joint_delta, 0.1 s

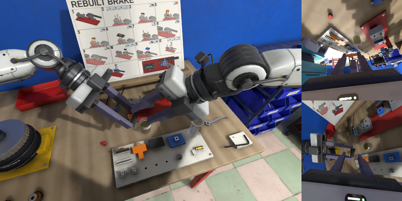R joints 101 44 -102 126 -90 38 -84, 392 21 154, 16 68 -72, -17 -70 -70, 50. L joints 87 52 -91 107 -55 60 -60, 402 63 125, -17 -69 -70, 97 -23 0, 45. Torso joints 334. Base. Head 0 48. Camera 149 0 481, 67 0 -74, 0 -100 0

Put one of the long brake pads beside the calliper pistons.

R491483490499457481534500 L500500500500499500499490 E500500
